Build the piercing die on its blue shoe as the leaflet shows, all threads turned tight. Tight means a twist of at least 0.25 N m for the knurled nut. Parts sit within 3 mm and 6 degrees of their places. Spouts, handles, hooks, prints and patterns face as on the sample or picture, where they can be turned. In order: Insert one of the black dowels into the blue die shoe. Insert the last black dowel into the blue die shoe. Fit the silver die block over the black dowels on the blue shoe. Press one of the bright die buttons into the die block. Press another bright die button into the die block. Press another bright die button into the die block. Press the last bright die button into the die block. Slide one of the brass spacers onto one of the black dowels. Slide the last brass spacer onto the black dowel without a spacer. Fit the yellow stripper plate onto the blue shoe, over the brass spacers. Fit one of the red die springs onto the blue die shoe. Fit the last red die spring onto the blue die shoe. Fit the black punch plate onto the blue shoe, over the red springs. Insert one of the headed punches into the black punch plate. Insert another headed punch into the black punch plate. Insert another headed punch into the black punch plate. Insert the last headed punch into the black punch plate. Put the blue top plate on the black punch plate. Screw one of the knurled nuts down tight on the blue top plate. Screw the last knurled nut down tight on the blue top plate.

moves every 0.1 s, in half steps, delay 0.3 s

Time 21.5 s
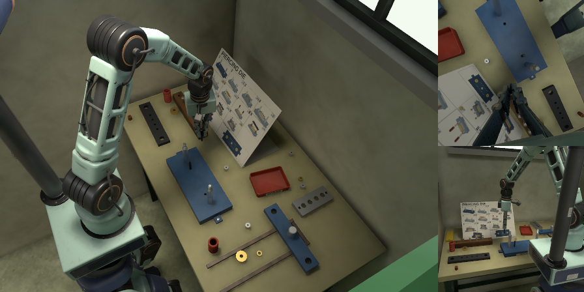C553 R490735439500600501402500478007e452600390

R505512396
R506516401
R506520416
R506522433
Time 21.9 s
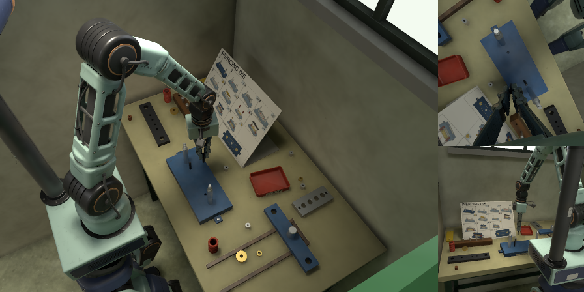C553 R491736415500600501402500479007e451596379

R503524458
R502526477
R501520491
R500512497
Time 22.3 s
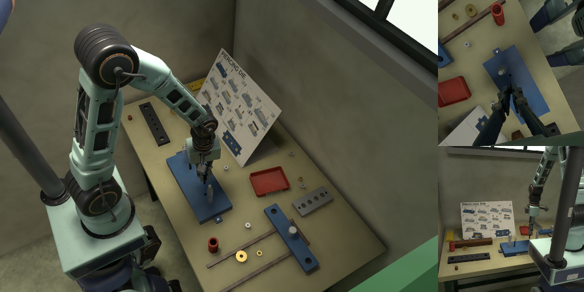C553 R493741398500600500402500479007e453596375

R499506502
R499504502
hold
hold
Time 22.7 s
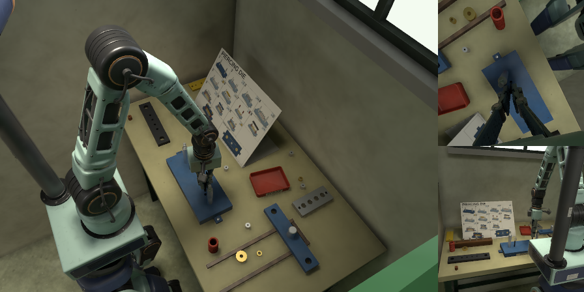C553 R493745396500600500402500479007e456597376

hold
R500506500
R502512501
R502518501
R500520500
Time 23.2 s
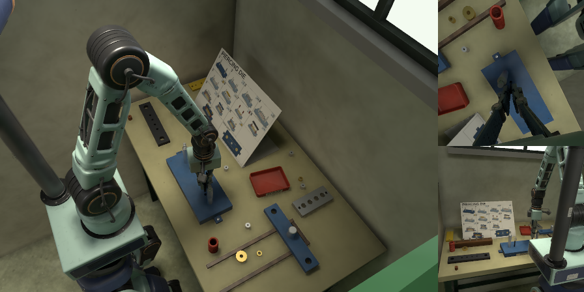C553 R493745396500600500402500479007e457598377

R500518500
R500514500
R500510500
R500510500
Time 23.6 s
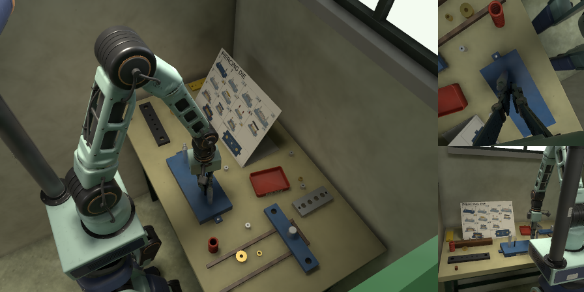C553 R493749396500600500402500479007e460600379

R500512500
R498512499
hold
hold
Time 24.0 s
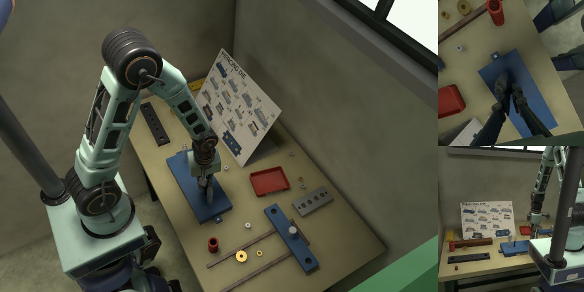C553 R493751396500600500402500479007e462601380

R500512500
hold
hold
R500506500
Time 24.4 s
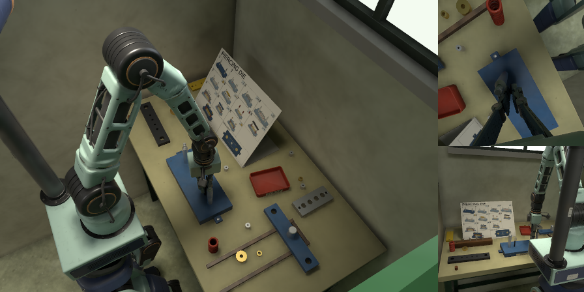C553 R493752396500600500402500479007e462601380

R500500500499500502510
R500500500499500502506
hold
hold
R500498500
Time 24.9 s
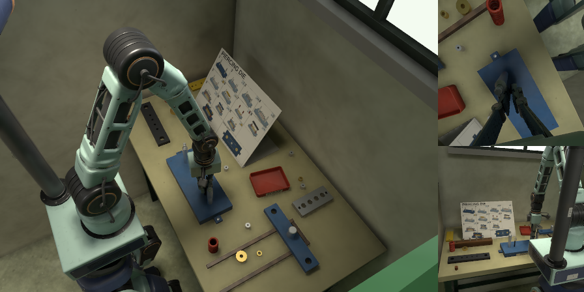C553 R493752396499600499402499479010e462601380

R500490500
R500480500
R499478502
R499480502
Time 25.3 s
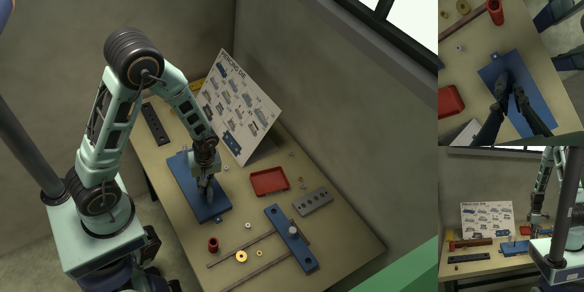C553 R493751396499600499402499479013e462601380

R500486500
R500492500
hold
hold
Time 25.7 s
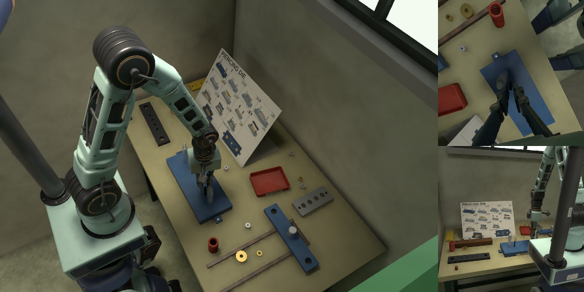C553 R493747396499600499402499479013e458598377

R500500500500500500487
hold
hold
hold
R500502500
